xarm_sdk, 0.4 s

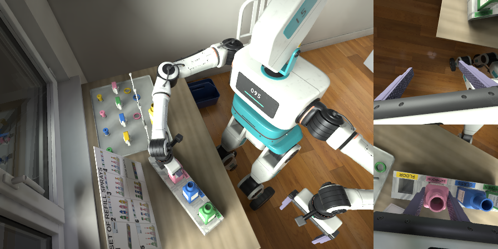R 498 -58 137, -21 -1 -98, -1 100 -1, 54. L 300 410 253, 0 0 -100, 0 -100 0, 128. Base. Camera 717 356 1168, -32 -46 -83, -80 60 -2
right.set_servo_cartesian([498.4, -57.6, 137.0, -179.5, -12.2, -179.8])
right.set_gripper_position(357)
left.set_servo_cartesian([300.2, 409.6, 253.0, 180.0, 0.0, 0.0])
left.set_gripper_position(850)
base.move(0.0, 0.0, 0.0)

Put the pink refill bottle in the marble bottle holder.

right.set_servo_cartesian([498.5, -57.6, 117.2, -179.6, -12.1, -179.8])
right.set_gripper_position(290)
left.set_servo_cartesian([300.1, 409.6, 253.1, 180.0, 0.0, 0.0])
